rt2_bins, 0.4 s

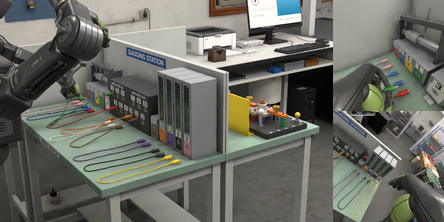R 302 -166 441, 0 0 -100, 100 0 0, 96, tips 15 -12 123, 21 106 124, 4 106 125, -13 107 122, -28 104 102. L 537 492 66, 46 -4 -89, -10 -100 -1, 2, tips 17 -35 106, 19 -58 108, 7 -45 62, -10 -43 56, -22 -42 51. Base. Camera -267 -1538 710, 50 81 -31, 85 -53 -3

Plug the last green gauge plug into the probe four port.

0 128 128 128 128 128 128 0 128 128 128 128 128 128 128 128 128 128 128 128 128 128 128 173 141 106 129 129 141 255 128 126 127 128 129 127 128 128 128 128 128 128 128 128 128 128 128 128
